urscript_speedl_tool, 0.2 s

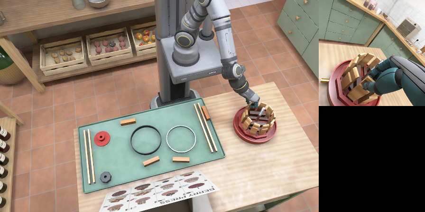R 360 987 599, 13 99 9, 74 -4 -67, 3, tips 12 33 105, 18 49 105, 3 49 105. Base. Camera 1128, -5 85 52, 100 5 0

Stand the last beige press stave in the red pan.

speedl(in_tool([0.000, 0.000, 0.000, 0.00, 0.00, 0.00]), a=5)
rq_move(255)
set_thumb([0.000, 0.000, 0.000])
set_index([0.000, 0.000, 0.000])
set_middle([0.000, 0.000, 0.000])
set_base([0.000, 0.000, 0.00])
